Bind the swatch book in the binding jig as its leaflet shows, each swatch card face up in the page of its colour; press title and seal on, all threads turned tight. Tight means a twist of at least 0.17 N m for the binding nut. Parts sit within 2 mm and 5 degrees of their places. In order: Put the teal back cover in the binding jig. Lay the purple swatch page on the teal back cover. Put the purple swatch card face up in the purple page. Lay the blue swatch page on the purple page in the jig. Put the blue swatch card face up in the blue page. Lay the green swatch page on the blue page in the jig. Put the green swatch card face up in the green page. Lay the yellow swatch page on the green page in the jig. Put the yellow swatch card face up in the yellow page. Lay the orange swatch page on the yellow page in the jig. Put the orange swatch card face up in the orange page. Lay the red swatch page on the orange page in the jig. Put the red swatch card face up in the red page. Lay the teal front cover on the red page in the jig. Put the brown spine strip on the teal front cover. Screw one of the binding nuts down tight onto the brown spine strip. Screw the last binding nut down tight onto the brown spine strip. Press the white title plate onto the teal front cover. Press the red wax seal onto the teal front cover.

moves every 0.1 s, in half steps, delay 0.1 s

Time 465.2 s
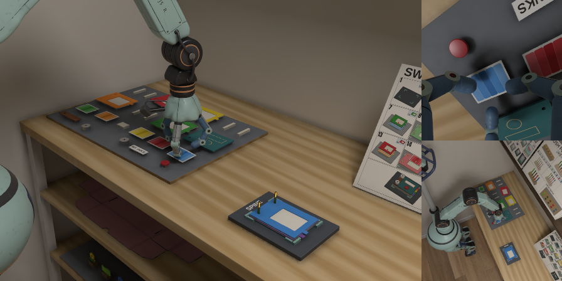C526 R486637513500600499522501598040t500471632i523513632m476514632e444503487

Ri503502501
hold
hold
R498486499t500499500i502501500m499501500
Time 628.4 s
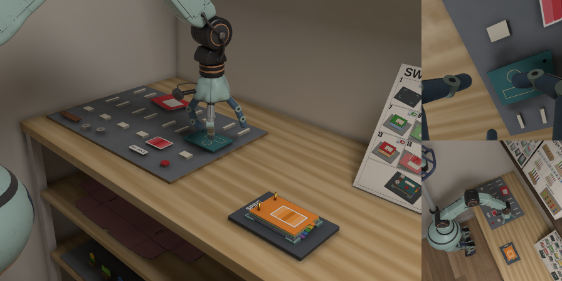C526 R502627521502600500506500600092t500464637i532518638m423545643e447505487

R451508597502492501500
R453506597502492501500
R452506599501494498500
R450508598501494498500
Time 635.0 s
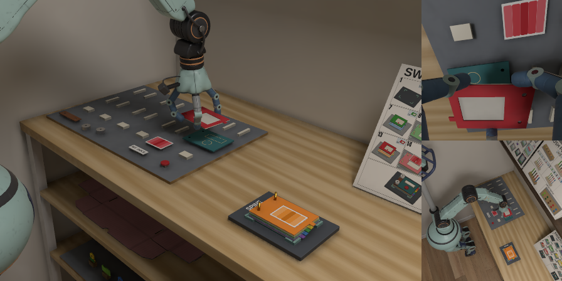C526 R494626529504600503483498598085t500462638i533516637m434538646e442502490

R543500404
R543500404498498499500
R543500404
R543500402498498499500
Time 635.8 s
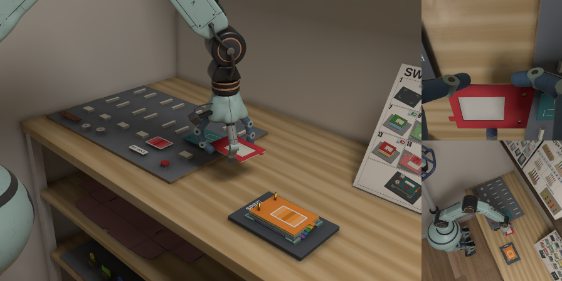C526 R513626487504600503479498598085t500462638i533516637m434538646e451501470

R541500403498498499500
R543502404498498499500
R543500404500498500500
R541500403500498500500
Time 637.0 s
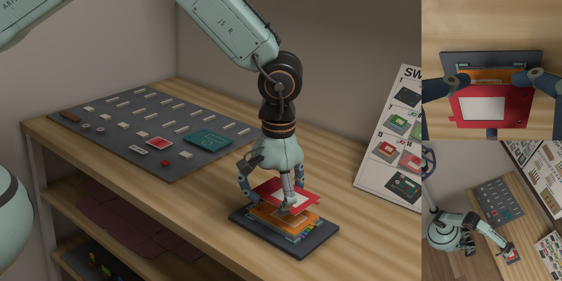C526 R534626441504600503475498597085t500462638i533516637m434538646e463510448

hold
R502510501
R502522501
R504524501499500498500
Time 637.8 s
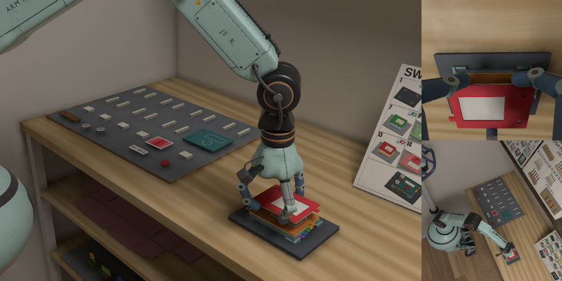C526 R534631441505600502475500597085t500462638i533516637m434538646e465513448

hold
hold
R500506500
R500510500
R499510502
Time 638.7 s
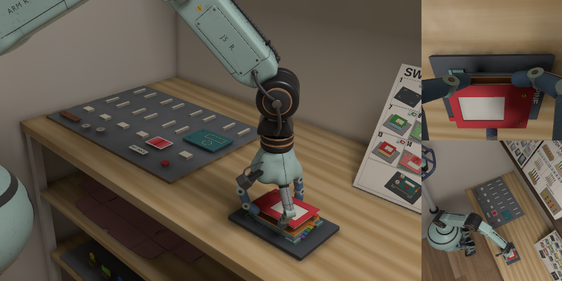C526 R534634441505600502475500597085t500462638i533516637m434538646e466514448

R500514500
R499510498
R499506498
R499502498500502500500
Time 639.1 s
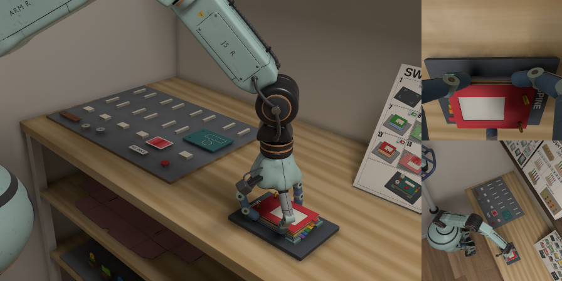C526 R534637441505600502475500597085t500462638i533516637m434538646e467516448

R500502500
hold
hold
Rm494504499
Rm492505498
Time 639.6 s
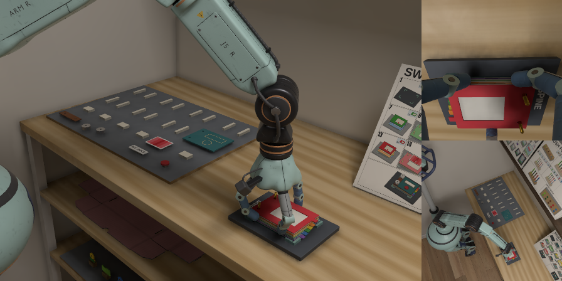C526 R534637441505600502476499597085t500462638i533516637m434538646e467516448

Rm491505497
R500500500m490505496
Rm496502498
Rm501500500
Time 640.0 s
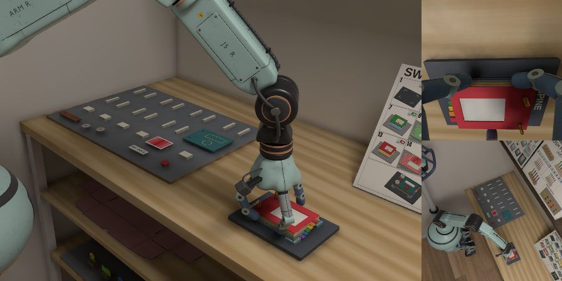C526 R534637441505600502476500597091t500464637i532518637m424544644e467516448

hold
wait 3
R499496498
R497494497
R497488497
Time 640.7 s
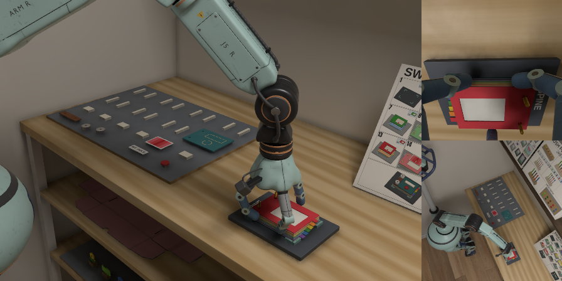C526 R534637441505600502476500597090t500464637i532518637m425544644e467516448

R499482498
R500484500m499500500
R500488500
hold
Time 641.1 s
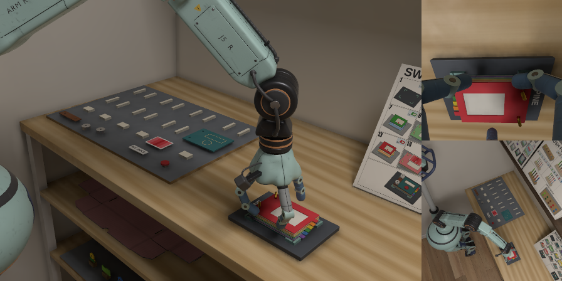C526 R534634440505600502476500597090t500464637i531518637m425544644e466514448

hold
hold
R498482501t500497503i503501503m516491503
R494466507500498500500t500497504
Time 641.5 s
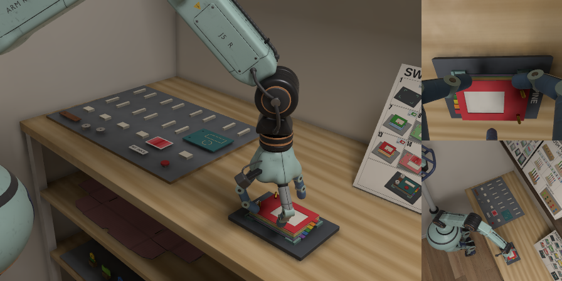C526 R534633440505600502476500597091t500464637i531518637m424544644e465513448

R480466528499494502500i502501503m515491502
R465476553499490502500t500499501m511493500
R451486574498488501500m511494500
R442494584498486501500m511494500
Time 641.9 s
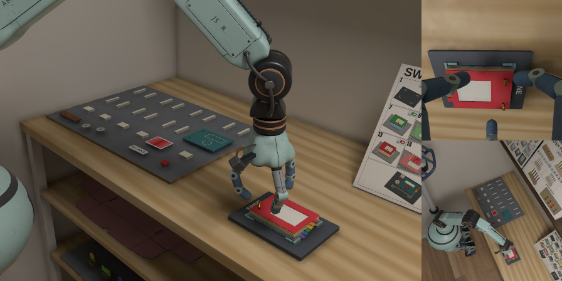C526 R529627446504600502472500596081t500461641i534520641m441534646e461507451

R439500587498484501500m511494500
R439502587499484502500m511493500
R439502589499484502500m511494500
R439504589499486502500m511494496
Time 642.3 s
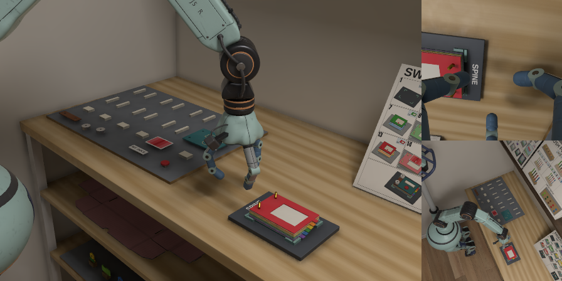C526 R516626465504600500461501592071t500461641i534520641m454526646e454500461

R439506589499486502500t500503499i497498499m503499500
R439506587498484501500t500509498i490494497m509495499
R439508587498484501500t500501501i498499500m503498500
R439510589499484502500t500497501i503502501m503498496
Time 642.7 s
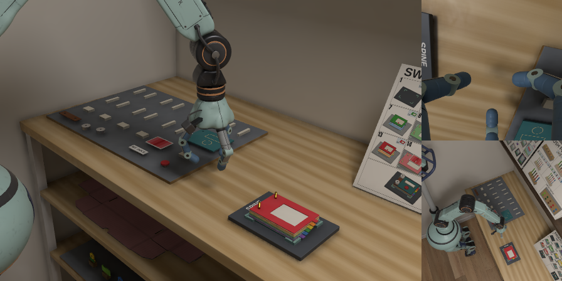C526 R502627484503600499451503587061t500464640i531518640m463522645e447497471

R437510588499484502500
R439510587499486502500i504502501
R439510589499486502500
R439510587499484502500
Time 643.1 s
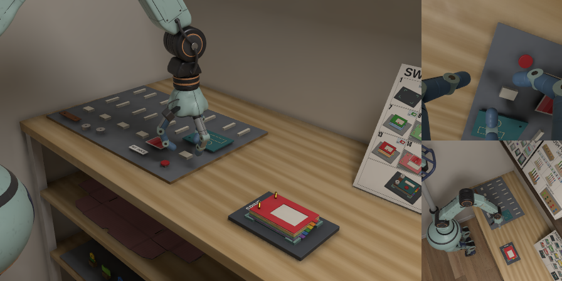C526 R488629503503600497441504581062t500461641i533519641m466520642e441496480

R443510580499486502500
R450508569499488502500
R463506552499490502500
R473504538
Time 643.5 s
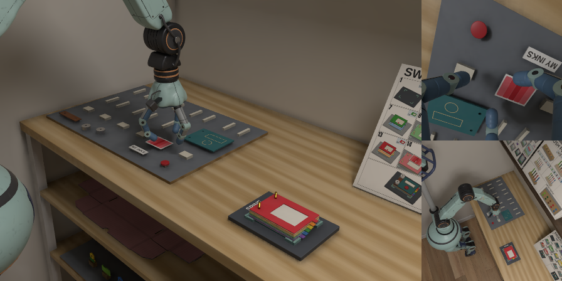C526 R476631520503600496433505574062t500461641i534519641m466520641e436498490

R486502521502496501500
hold
hold
hold
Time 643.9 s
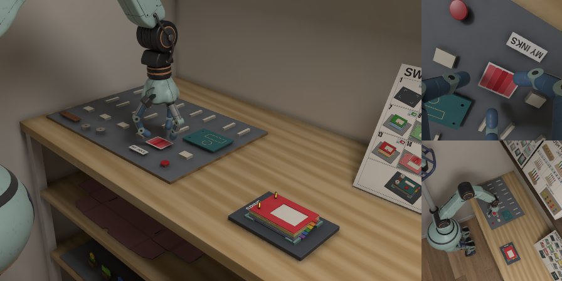C526 R472632525503600496430504572062t500461641i534519641m466520641e434498492

hold
R498508499499496502500
R496518499499492502500
R496526501498490499500
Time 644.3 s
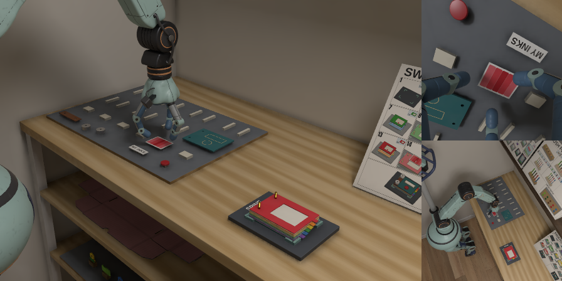C526 R472632525502600497429504571062t500461641i534519641m466520641e435499492

R496530501498490499500
R496528501500494500500
R498522499
R500516500
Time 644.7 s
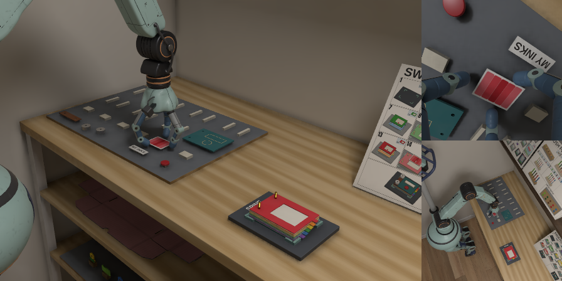C526 R471638525502600496425504566062t500461641i534519641m466520641e437502495

R500510500
hold
hold
R500508500t500504496i496498494m504497494
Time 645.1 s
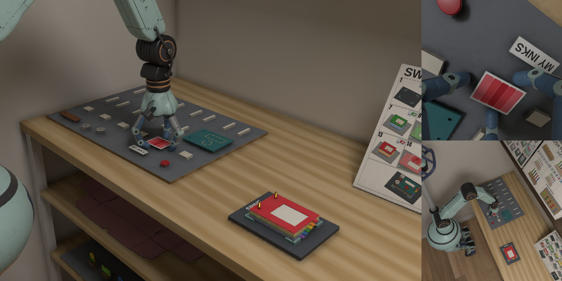C526 R471640525502600497425504566062t500461641i534519641m466520640e437503496

R500510500t500505494
R501510498i496498495
Rt500502497
Rt500500503i497499500m503499500
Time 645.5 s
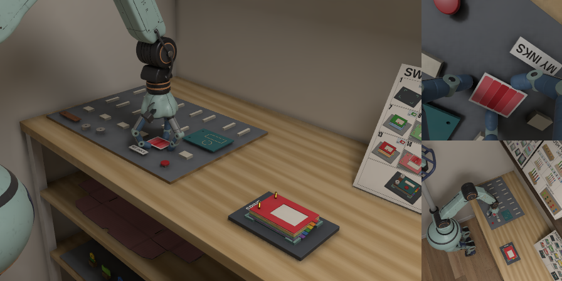C526 R471641525502600496425504566053t500466636i530517635m470517635e438504496

Rt500499504i496498500m504498500
Rt500500502i495498498m505498498
Rt500501500
hold
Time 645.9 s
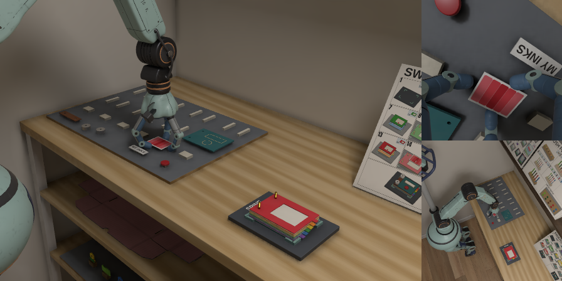C526 R471641525502600496425504566052t500465638i529516635m471516635e438504496

Rt500501497i500501500m500502500
Rt500501496i500502500
R499496502t500500497
R500488500
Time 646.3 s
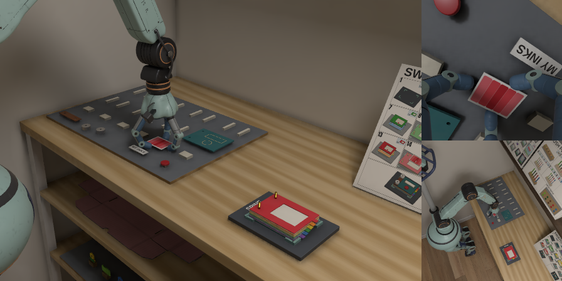C526 R471642525502600496425504566052t500467635i530516635m470517635e438504496

R500482500i499501499
R500482500m502500499
R500488500
Ri498500499
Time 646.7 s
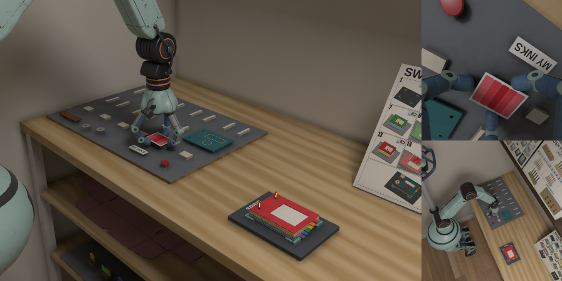C526 R471638525502600496425504566053t500466634i530518634m470517635e437502495

Ri498499500m502500500
hold
hold
Rt500501500i497498499m503499499
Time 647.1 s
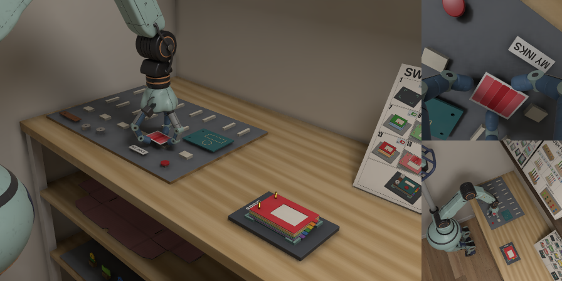C526 R471638525502600496425504566053t500466634i530518634m470517634e436502495

Rt500503499i495497498m505497498
hold
Rt500502500
Rm504499499
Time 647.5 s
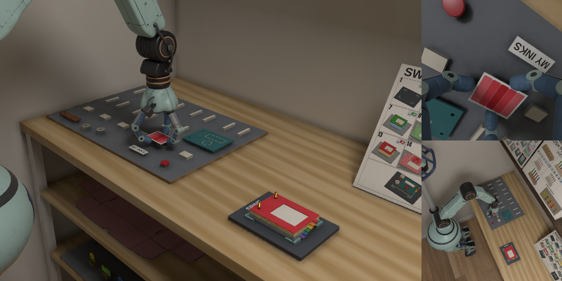C526 R471638525502600496425504566049t500469633i529516634m471516634e436502495

Rm504499499
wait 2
R500498500
R500494500
R500488500
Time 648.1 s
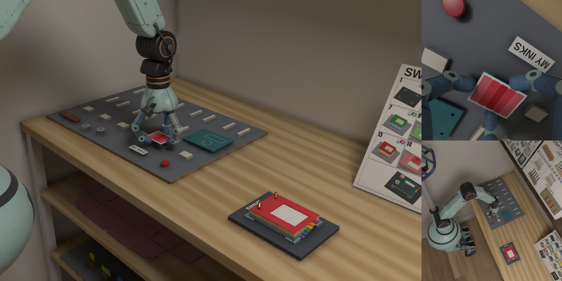C526 R471638525502600496425504566049t500469634i529515634m471515634e436502495

R501480498
R506464491
R518450480
R537458456
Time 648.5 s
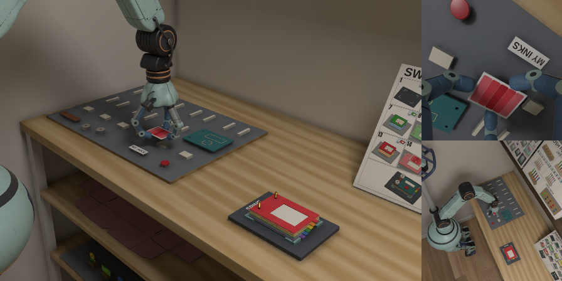C526 R472633525502600496425504566049t500469634i529515634m471515634e435499492

R555474434498502499500
R567488423
R570498419499502498500
R570500417
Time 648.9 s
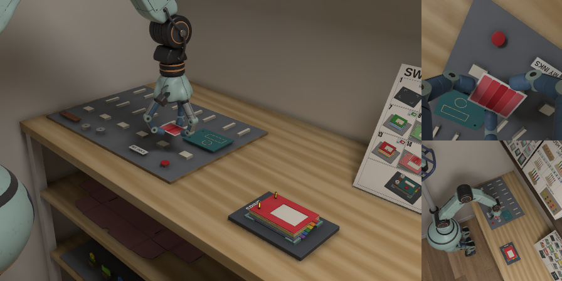C526 R483626512502600496426504567049t500469634i529515634m471515634e437495484

R570500419499502498500
R570500417
R571500416496502499500
R568500419
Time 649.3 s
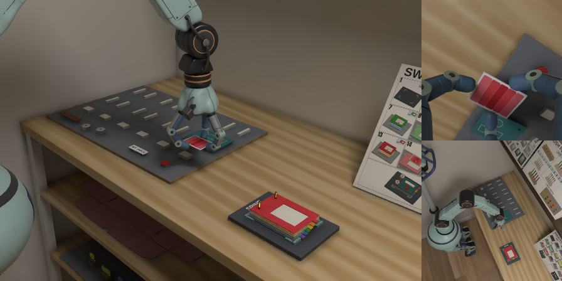C526 R498626494503600496427505568049t500469634i529515634m471515634e444497476

R568500419499502498500
R570500417499504498500
R570500419
R570500419499502498500
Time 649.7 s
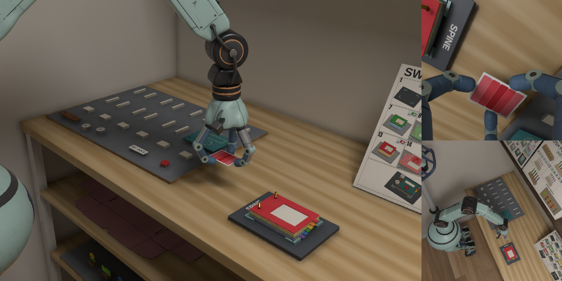C526 R514626476503600495428506569049t500469634i529515634m471515634e452501468

R568500419
R568500419499502498500
R568500419497502497500
R562500426
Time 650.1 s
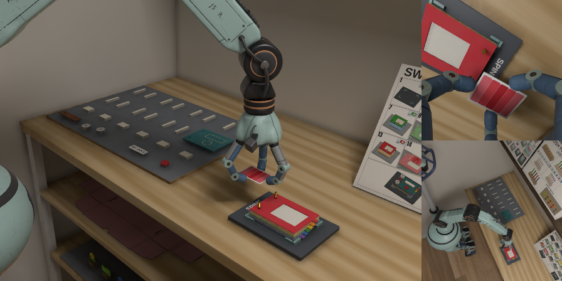C526 R529626458504600495429506570049t500469634i529515634m471515634e460508459

R555500436499502498500
R542500451
R530500465
R515500481
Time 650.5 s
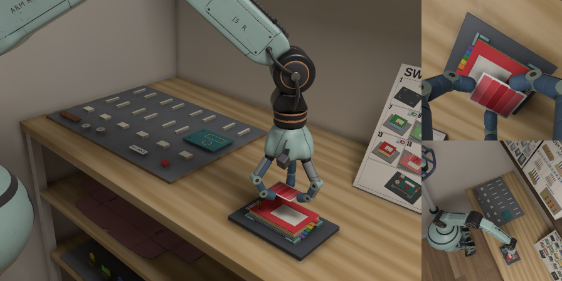C526 R541626444505600494430508571049t500469634i529515634m471515634e466515452

hold
hold
hold
hold
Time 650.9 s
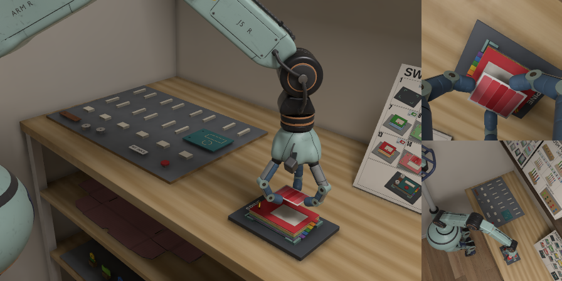C526 R543626442505600494430508571049t500469634i529515634m471515634e467516450

R502518501
R504534501
R504540501
R502534501
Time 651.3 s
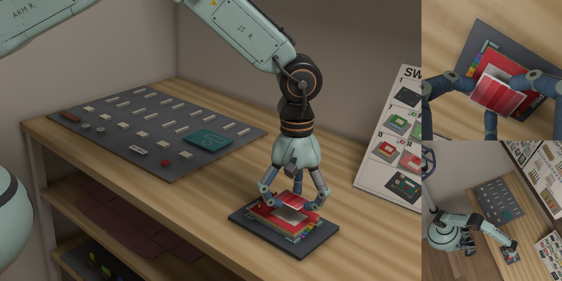C526 R544630442505600494430508571049t500469634i529515634m471515634e469519450

R500520500499500498500
R500506500
hold
hold
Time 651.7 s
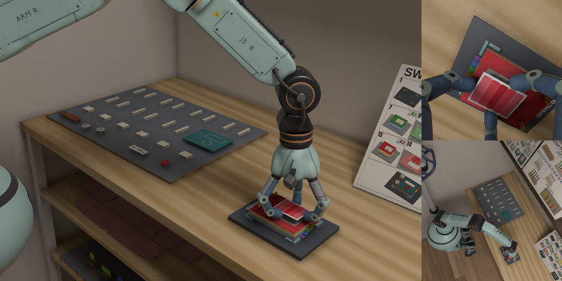C526 R544635442506600493430509571049t500469634i529515634m471515634e470521451

hold
R499504502
R498508501
R498508499
hold
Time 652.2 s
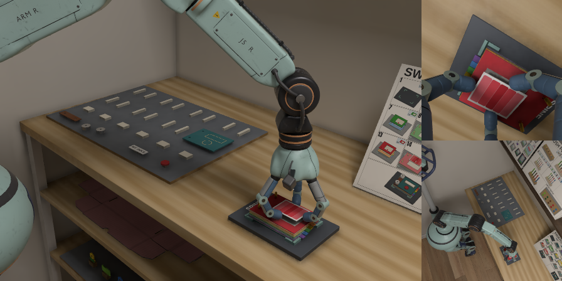C526 R544635442506600493430509571049t500469634i529515634m471515634e470521451

hold
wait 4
R502500501
hold
hold
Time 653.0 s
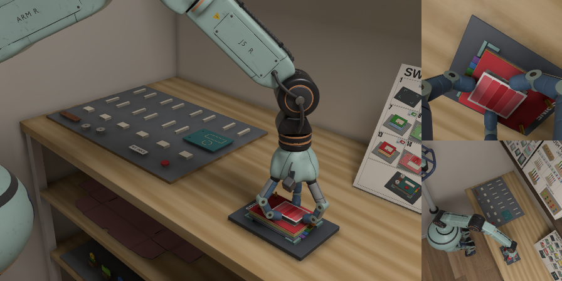C526 R544636442506600493430509571049t500469634i529515634m471515634e470522451

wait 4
Ri497500500m503500500
Rt500496505i501502504m499502504
Rt500493507i504504507m496504507
Rt500494505i504504506m495504506
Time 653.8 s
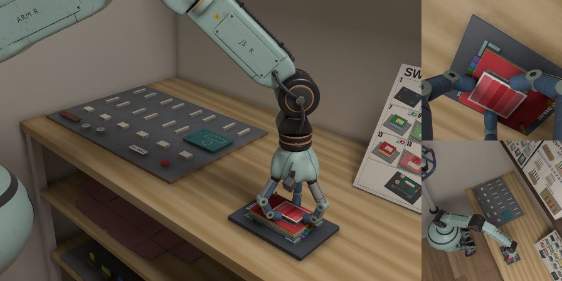C526 R544636442506600493430509571049t500469635i530516635m471515635e470522451

Rt500495503i505505506m494505506
Rt500498501i506505505m494505505
R498510499499500502500t500498501i507506505m493505505
Rt500501499i508506504m493505504
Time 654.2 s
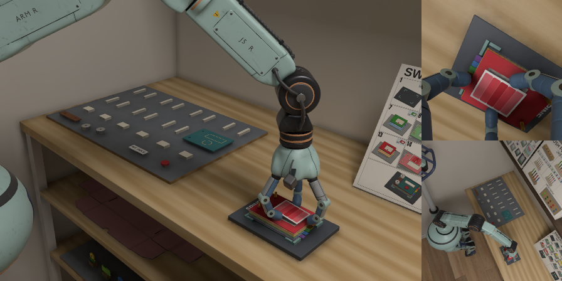C526 R544634442506600493430509571056t500462641i529517639m470517639e470521451

Rt500501499i509506503m492506503
Ri510506503m492506503
R498510501t500499500i510506503m491506503
R498506501t500499501i510506503m491507503
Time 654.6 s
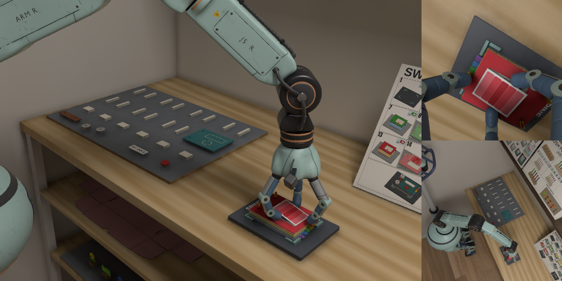C526 R544634442506600494430509571057t500462640i531518640m469518640e470521450

R498498501t500499501i510506503m491506503
R498490501
R500488500
R500488500i496498499m503498499
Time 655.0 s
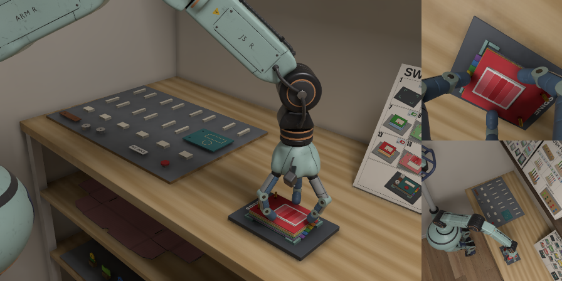C526 R544633442505600493430508571071t500461641i540523643m461523643e469520451

R500492500i493496498m506496498
hold
Ri496497498m504497498
hold
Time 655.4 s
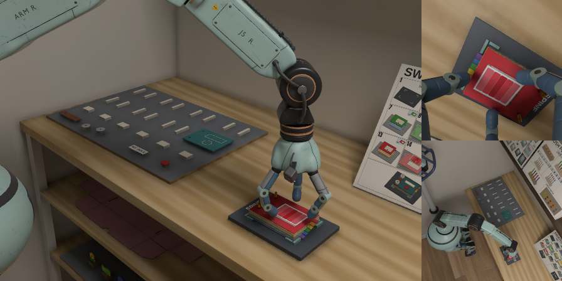C526 R544631442505600493430509571065t500461641i536521642m465521642e469519451

hold
R499504502503500503500t500503496i497498496m503498496
R497506503507500506500t500505499i493496498m507496498
R495510505507498506500t500500499i498499497m502499497
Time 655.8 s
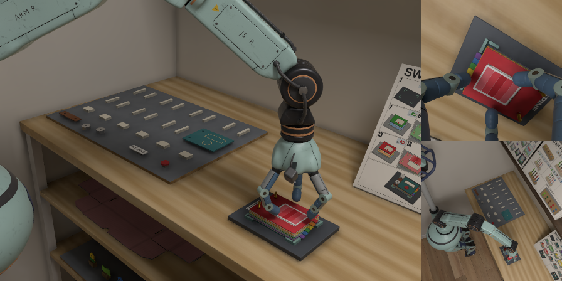C526 R544632443504600495430507571058t500463639i532519639m468518639e469520451

R495512505509498506500t500502500i497499499m502499499
R497516503507500506500t500507498i491495496m509495496
R498518499t500500498i501501500m499501500
R500516500t500498499m497502500
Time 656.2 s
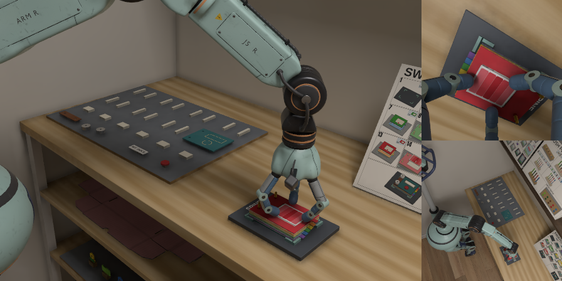C526 R543635444500600499429500571046t500468638i526515636m474515637e471523449

R500510500i506503501
Rt500497500i505502501m494503501
Ri504502501m494503502
Ri504502501
